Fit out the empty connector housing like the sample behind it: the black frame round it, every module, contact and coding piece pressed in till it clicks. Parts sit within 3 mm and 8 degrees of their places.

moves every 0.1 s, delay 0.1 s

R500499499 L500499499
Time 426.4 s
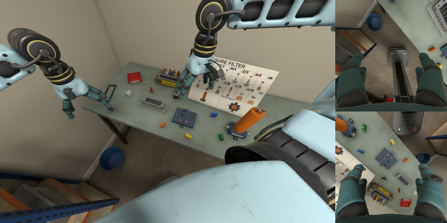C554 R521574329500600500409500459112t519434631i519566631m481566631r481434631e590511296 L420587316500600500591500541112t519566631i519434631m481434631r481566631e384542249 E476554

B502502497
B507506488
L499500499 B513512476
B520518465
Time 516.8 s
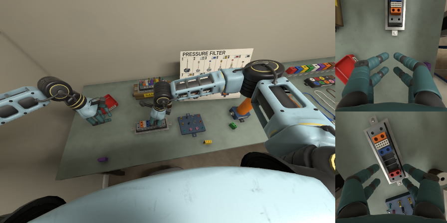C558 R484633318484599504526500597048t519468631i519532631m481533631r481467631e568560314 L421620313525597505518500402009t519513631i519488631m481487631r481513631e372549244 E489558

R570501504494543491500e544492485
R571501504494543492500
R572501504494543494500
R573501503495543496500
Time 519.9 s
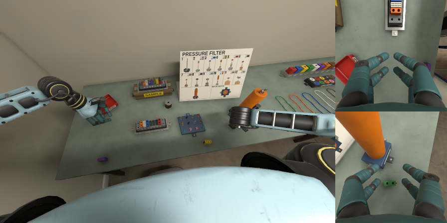C558 R594635319555577533551500414048t519468631i519532631m481532631r481468631e620554265 L421620313524597505518500402009t519513631i519488631m481487631r481513631e372549245 E489558

R498505499
R496511499
R496516499
R497518500500501500500
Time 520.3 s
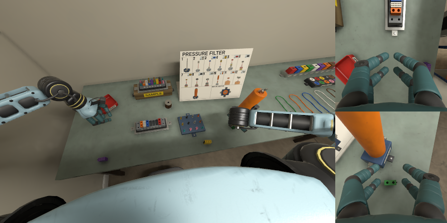C558 R593637319555577533551500414048t519468631i519532631m481532631r481468631e619555266 L421620313524597505518500402009t519513631i519488631m481487631r481513631e372549245 E489558

R498517499
R499513499
R499509499
R500506499t500505500i500494500m500494500r500506500
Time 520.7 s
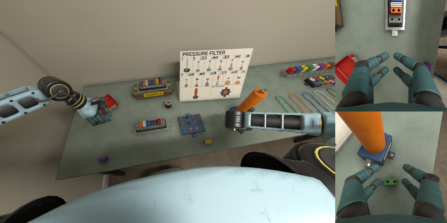C558 R592643319555577533551500414048t519468631i519532631m481532631r481468631e618558271 L421620313524597505518500402009t519513631i519488631m481487631r481513631e372549245 E489558

Ri500490500m500490500r500510500
Rt500505500i500495500m500495500r500506500
Rt500506500i500495500m500495500r500505500
Rt500501500i500499500m500498500r500501500
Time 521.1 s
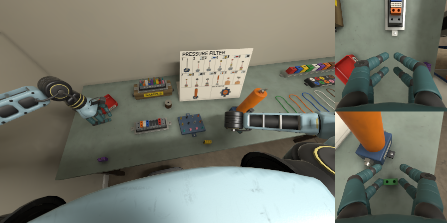C558 R593644319555577533551500414035t519474631i519525631m481526631r481474631e618558271 L421620313524597505518500402009t519513631i519488631m481487631r481513631e372549245 E489558

Rt500509497i500485496m500484495r500515496
Rt500519492i500470487m500469486r500531487
Rt500525489i500463480m500460479r500540479
Rt500514494i500477488m500465483r500535483
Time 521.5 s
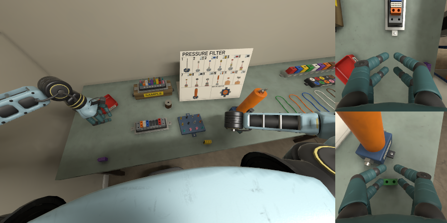C558 R592644319555577533551500414003t519488627i519507625m481523630r481476631e618558271 L421620313524597505518500402009t519513631i519488631m481487631r481513631e372549245 E489558

Rt500487506i500520509m500499501r500502501
R500497499t500486506i500522509
R500485499
R497471499499498501500i500510503r500504500
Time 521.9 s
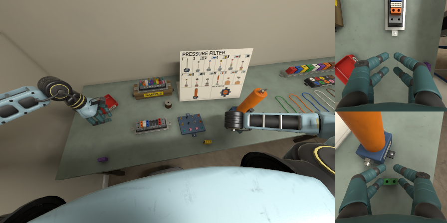C558 R592643319555577533551500414024t519479631i519519630m481525632r481475632e618557270 L421620313524597505518500402009t519513631i519488631m481487631r481513631e372549245 E489558

R488459500496491506500t500499500m500496500r500505499
R476454501492482511500i500501500m500495499r500506499
R464462503487473516500m500494499r500506498e508489469 Le499500501
R455474505484468518500r500506498
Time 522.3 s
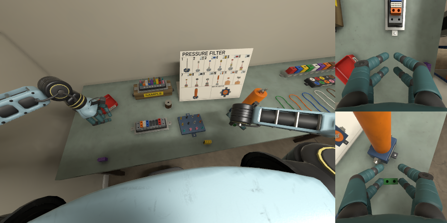C558 R586630320543584534563499423028t519478631i519522631m481525632r481476632e621552261 L421620313524597505518500402009t519513631i519488631m481487631r481513631e372549245 E489558

R450486507481464518500m500493498r500507498
R446494508480463517500
R443499507479462514500m500492498r500507498
R440501506479461511500m500492498e488503545
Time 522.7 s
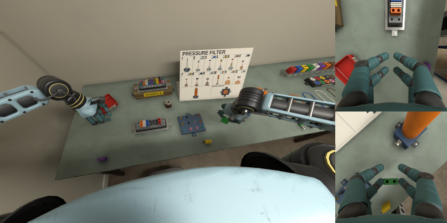C558 R572626322518595527586499449028t519478631i519522631m481525632r481476632e621552261 L421619313524597505518500402009t519513631i519488631m481487631r481513631e372549245 E489558

R437502505480460508500m500491498r500508498e481502556
R435502505482459505500m500491497e474500562
R434502503485458503500m500490497r500509497
R433501502488457501500
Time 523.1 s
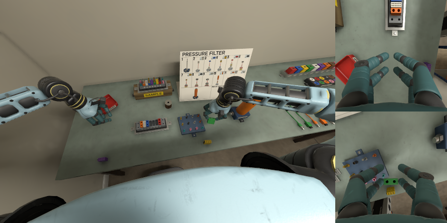C558 R551628323502600509600499491029t519478631i519522631m481524632r481476632e615554277 L421620313524597505518500402009t519513631i519488631m481487631r481513631e372549245 E489558

R432500500492457500500m500490497
R431500498496457500500r500510497
R431499497501457502500m500489497
R432499495505457504500r500511497
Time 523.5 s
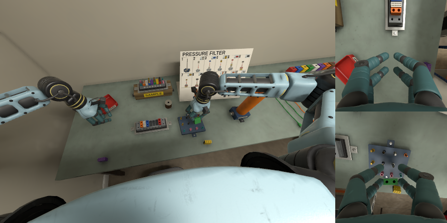C558 R530628323500600501592499539029t519478631i519522631m481524631r481476631e602555296 L421620313524597505518500402009t519513631i519488631m481487631r481513631e372549245 E489558

R434498495509457507500
R437497494511458510500m500488497r500512497e468503521
R440497494512459515500e476502514
R443497494511460518500r500513497
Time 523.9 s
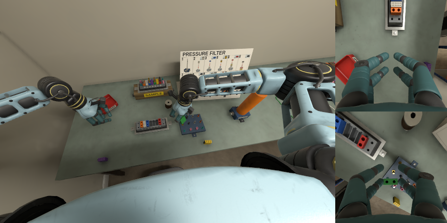C558 R508628321491599508564500577029t519478631i519522631m481524631r481476631e589556306 L421620313524597505518500402009t519513631i519488631m481487631r481513631e372549245 E489558

R446497494510461521500m500487497
R448497495509462524500r500514497
R450497495507463527500m500487496
R453497497505464528500m500486496
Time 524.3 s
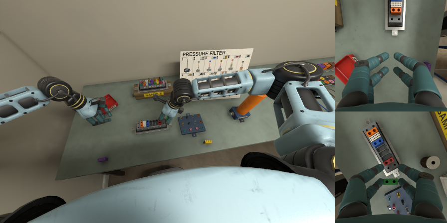C558 R488627319462592507520501598029t519478631i519522631m481524632r481476632e583559309 L421620313524597505518500402009t519513631i519488631m481487631r481513631e372549245 E489558

R459498498503467527500r500514496
R466500500501472524500r500515496
R476506501500481517500m500485496
R486512501500489511500
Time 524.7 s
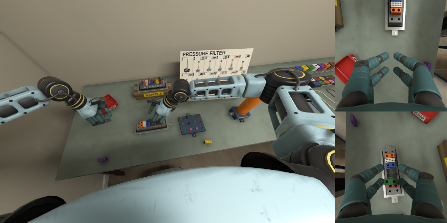C558 R476626318442581493489501599029t519478631i519522631m481524631r481476632e582563309 L421620313524597505518500402009t519513631i519488631m481487631r481513631e372549245 E489558

R494512500m500485495r500516495
Rm500484495
hold
Rr500517495
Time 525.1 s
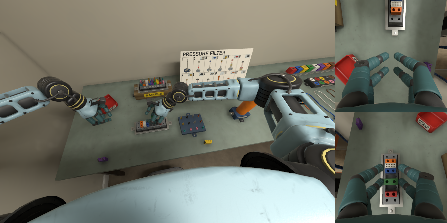C558 R473629318437577489482500598029t519478631i519522631m481524631r481476632e580567309 L421620313524597505518500402009t519513631i519488631m481487631r481513631e372549244 E489558

Rm500483495
hold
R500503497504500497500r500518494
R497508495510500491500m500482494
R495512493515500486500
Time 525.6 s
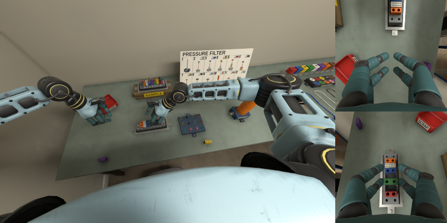C558 R473630318438578490482498598029t519478631i519522631m481524631r481476632e579567309 L421620313524597505518500402009t519513631i519488631m481487631r481513631e372549244 E489558

R494513492517500484500r500519494
R494511493515500487500
R497508496m500481494
R499505498505501496500r500519493
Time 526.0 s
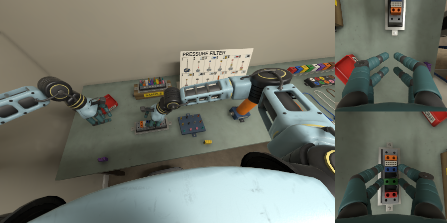C558 R471634316451587504481485597029t519478631i519522631m481524631r481476632e572565312 L421620313524597505518500402009t519513631i519488631m481487631r481513631e372549245 E489558

R501503498r500520493
Rm500480493
R500501497
R500500497498499504500r500520493
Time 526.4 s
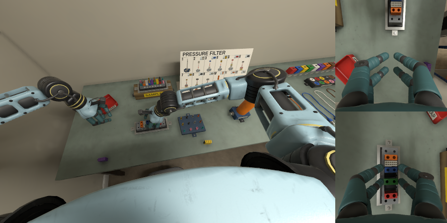C558 R471636316453588507481482597029t519478631i519522631m481524631r481477631e571565312 L421620313524597505518500402009t519513631i519488631m481487631r481513631e372549245 E489558

R504500498496499510500m500479493e516501495
R507500501492499514500r500521493e523503492
R509501505487500515500
R508501507485500513500r500521492
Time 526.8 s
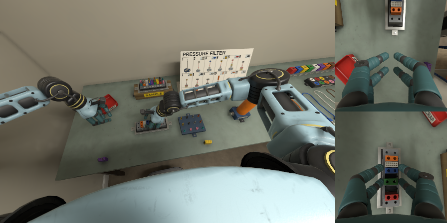C558 R472636316444583502482486597029t519478631i519522631m481524631r481477631e576566310 L421620313525597505518500402009t519513631i519488631m481487631r481513631e372549244 E489558

R506501507486501509500m500477492
R503501505490501505500
hold
R500500501497500501500m500476492r500521492
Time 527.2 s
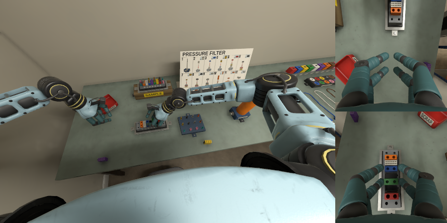C558 R473636318437577490483498599029t519478631i519522631m481524631r481477631e579568309 L421620313524597505518500402009t519513631i519488631m481487631r481513631e372549245 E489558

hold
Rm500476491r500522492
hold
Rm500476491
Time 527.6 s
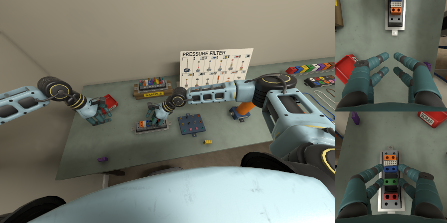C558 R473636318437577489483500598029t519478631i519522631m481523631r481477631e579568309 L421620313524597505518500402009t519513631i519488631m481487631r481513631e372549245 E489558

R501503499
R501505499r500523491
R501507499m500475491
R500507499
R500506499r500524491
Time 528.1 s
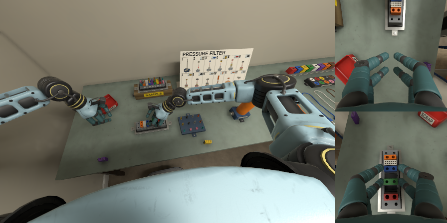C558 R473637318437577489483500599029t519478631i519522631m481523631r481477631e578569309 L421620313524597505518500402009t519513631i519488631m481487631r481513631e372549245 E489558

R500505499m500475490
R501503499m500474490
R501501499
Rr500525491
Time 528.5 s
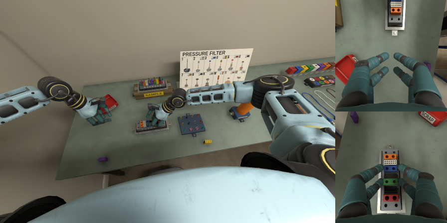C558 R473638319437577489483500599029t519478631i519522631m481523631r481477631e578569309 L421620313524597505518500402009t519513631i519488631m481487631r481513631e372549245 E489558

hold
Rm500474490
hold
Rm500473489r500526490
hold
Rt500490500i500510500m500483493r500516493
Rm500485493r500514494
Rm500486494r500513494
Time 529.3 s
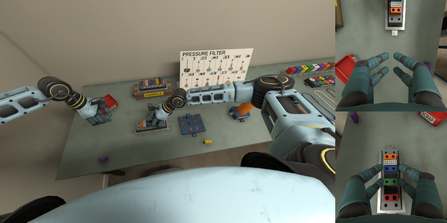C558 R473638318437577489483500599041t519471631i519528631m481523631r481476630e578569309 L421620313524597505518500402009t519513631i519488631m481487631r481513631e372549245 E489558

Rm500488495r500512495
Rm500489496r500510496
Rm500491496r500509497
Rm500492497r500508498
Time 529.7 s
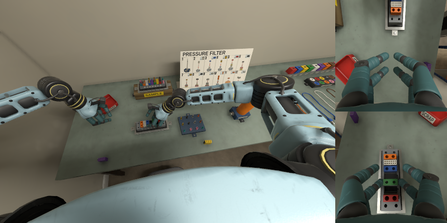C558 R473638318437577489483500599048t519468631i519532631m481524629r481476629e578569309 L421620313524597505518500402009t519513631i519488631m481487631r481513631e372549245 E489558

Rm500494498r500506499
Rm500495499r500505499
Rm500496500r500504500
Rm500498500r500502500
Rm500499500r500501500
Rm500500501r500500501
Rm500502501r500498501
Rm500503501r500498501
Rm500504500r500497500
Rm500505500r500495500
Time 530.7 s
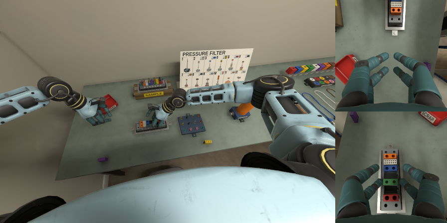C558 R473638318437577489483500599048t519468631i519532631m481528631r481473631e578569309 L421620313524597505518500402009t519513631i519488631m481487631r481513631e372549245 E489558

hold
hold
hold
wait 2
R501495499
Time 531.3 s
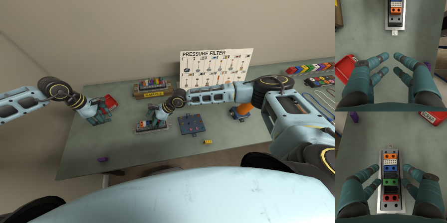C558 R473638318437577489483500599048t519468631i519532631m481531630r481469631e578569309 L421620313524597505518500402009t519513631i519488631m481487631r481513631e372549245 E489558

R500490499500500498500
R498488498502500486500
R495489497505499472500e458469520
R494494497506500464500e443467521
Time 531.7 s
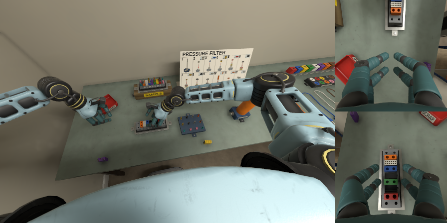C558 R472635318446584490482501598048t519468631i519532631m481531630r481469631e573565312 L421620313524597505518500402009t519513631i519488631m481487631r481513631e372549245 E489558

R495497499507500465500t500506500i500494500m500495500r500505500e439470517
R497498499505501475500t500512500i500488500m500489500r500511500e457482509
Rt500512500i500488500m500489500r500511500
Rt500512500i500488500m500489500r500511500
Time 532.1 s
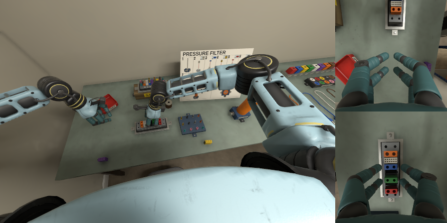C558 R472635318473596495482500598033t519476631i519525631m481525631r481475631e561558315 L422620313525597505518500402009t519513631i519488631m481487631r481513631e373549244 E489558

Rt500510500i500489500m500489500r500511500
Rt500509497i500486495m500487496r500513496
Rt500504500i500496500m500497500r500503500
Rt500507498i500489496m500490497r500510497
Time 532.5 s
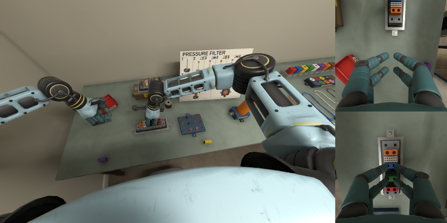C558 R472635318476597496483500599007t519488630i519511629m481512629r481488629e558557316 L421620313524597505518500402009t519513631i519488631m481487631r481513631e372549245 E489558

Rt500517492i500475486m500476487r500524487
Rt500503499i500495499m500495499r500505499
R501500499t500494503i500508504m500507504r500493504
R501502499i500509504
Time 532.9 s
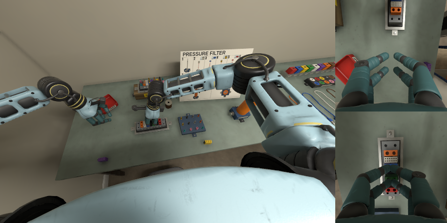C558 R472635318476597496483500599000t519492629i519505628m481506628r481493628e558557316 L421620313525597505518500402009t519513631i519488631m481487631r481513631e372549244 E489558

R501504499i500506502r500495502
R501504499i500503501
R501503499m500501500
R501504499
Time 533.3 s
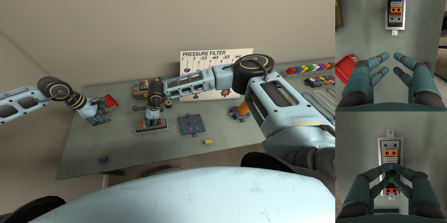C558 R472636318476597496483500599009t519487631i519512631m481512631r481488631e558558316 L421620313525597505518500402009t519513631i519488631m481487631r481513631e372549245 E489558

R501505499
R502507499
R502508499r500499501
R501510500m500502501
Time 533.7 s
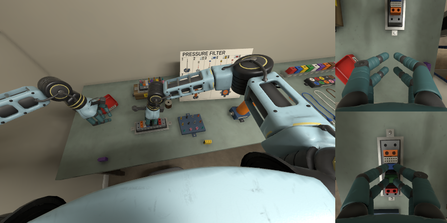C558 R472637318476597496483500599009t519487631i519512631m481512630r481488630e557558316 L421620313524597505518500402009t519513631i519488631m481487631r481513631e372549245 E489558

R501511500
R501513500
R501513500m500503502
hold
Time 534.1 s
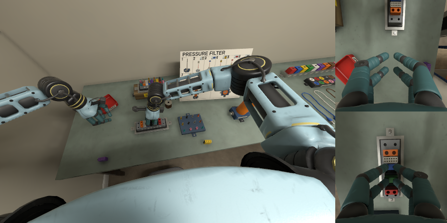C558 R471638318476597496483500599009t519487631i519512631m481512630r481488630e557559316 L421620313524597505518500402009t519513631i519488631m481487631r481513631e372549245 E489558

Rr500499502
Rm500503503
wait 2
R501507499m500504503r500499502
R501504498
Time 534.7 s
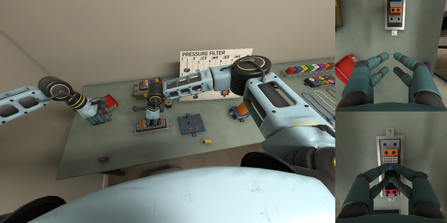C558 R471638319477597496483500599009t519487631i519512631m481511631r481487631e556559317 L421620313524597505518500402009t519513631i519488631m481487631r481513631e372549246 E489558

R501500498
R502494499m500505502 L501499500500499500500t500506500i500494500m500495500r500506500
R503482499 L500499498500492500500t500518500i500482500m500483500r500518500
R508468501 L500499495500483499500t500518500i500481500m500482500r500518500
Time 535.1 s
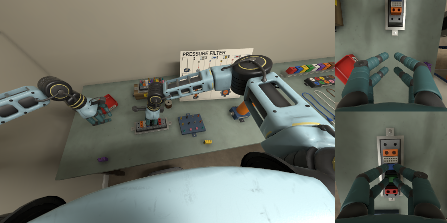C558 R472637318476597496483500599009t519487631i519512631m481514632r481487632e557558316 L421620313525597505519500402014t519516631i519485631m481485631r481515631e372549245 E489558

R524457505500502501500m500499499r500500499 L500498492501470499500t500513500
R544454510500505500500 L499499490501461498500
R562463516500509500500m500497498e559478487 L498499489501455498500
R574475520500511500500e567483479 L498499489501452498500
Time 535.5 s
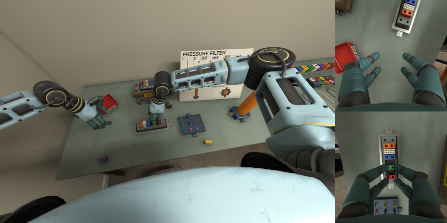C558 R480624320475597497486500599009t519487631i519512631m481514632r481487632e566553315 L421620311523596513549500413047t519532631i519469631m481469632r481531631e371549240 E489558

R580488522499513500500 L497499488502451498500
R582495523499515500500 L496499487502451498500
R583498523500516500500 L496499486503451498500
R582500522500515499500 L495499486503451499500
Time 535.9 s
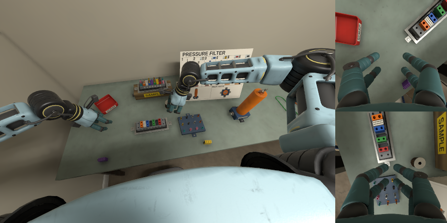C558 R504620328474597500501500600009t519487631i519512631m481512631r481487631e587549307 L419620308514596525587500451048t519532631i519468631m481468632r481532631e369550232 E489558

R576501520500513499500 L495500485503451499500
R567501517499510499500 L495499485502451500500
R552501513500507499500 L495499484502451500500
R538501510500505499500 L494499484503451501500
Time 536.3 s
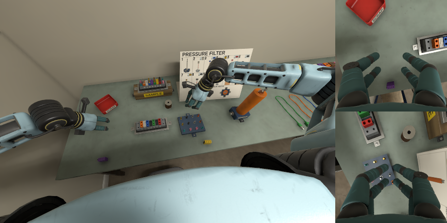C558 R527620335474597504514500599009t519487631i519512631m481512631r481487631e604550295 L417620303499595532600500503048t519532631i519468631m481468632r481532631e369552228 E489558

R523500506 L494500483503450501500
L495500482503450501500e501498519
L496500481502450501500
L496499481502451502500
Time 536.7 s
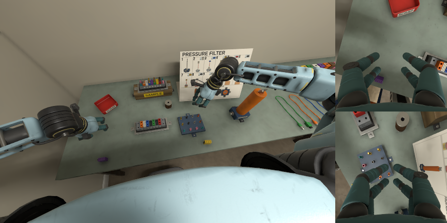C558 R535620337475597505518500598009t519487631i519512631m481512631r481487631e608550289 L414620297479594528580500560048t519532631i519468631m481468632r481532631e369552233 E489558

L496499480501451502500
L497499480501451503500
L498500479501451503500
L499501479501451503500
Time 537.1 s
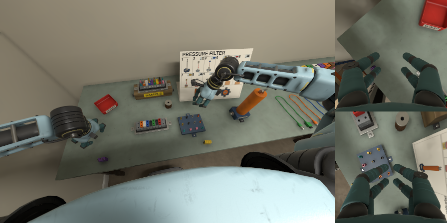C558 R535620337476597505518500598009t519487631i519512631m481512631r481487631e608550289 L413620292467593516543500590048t519532631i519468631m481468632r481532631e370552238 E489558

L500501479500451503500e506499523
L500501479500451503500e506501519
Re499497502 L501501480499451503500e505502516
L501502480499450503500e503503510
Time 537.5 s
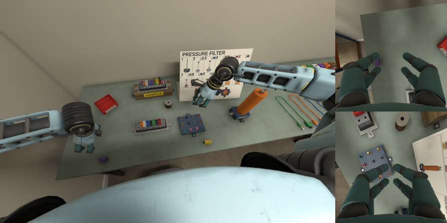C558 R535620337476597505518500598009t519487631i519512631m481512631r481487631e608550289 L413620285460592496490500600048t519532631i519468631m481468632r481532631e372552245 E489558

L502503480499451503500
L502504480499451502500
R500500498 L502505480498451502500
L503506481498451502500
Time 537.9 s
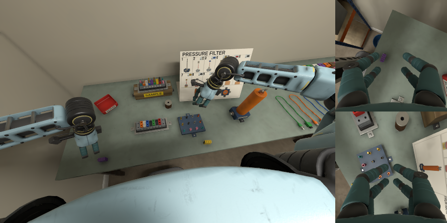C558 R535620337476597505518500598009t519487631i519512631m481512631r481487631e608549289 L413621278466591475440500580048t519532631i519468631m481468632r481532631e373553247 E489558

L503508482497451502500
L504510483497451501500
L504513483497451501500
L503516484498452501500
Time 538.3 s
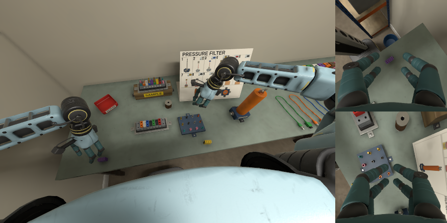C558 R535620337476597505518500598009t519487631i519512631m481512631r481487631e608549289 L415624272483589458407500537048t519532631i519468631m481468632r481532631e372555244 E489558

L503520485498456500500
L502524488498463500500
L502525491499473500500
L501524494499483500500
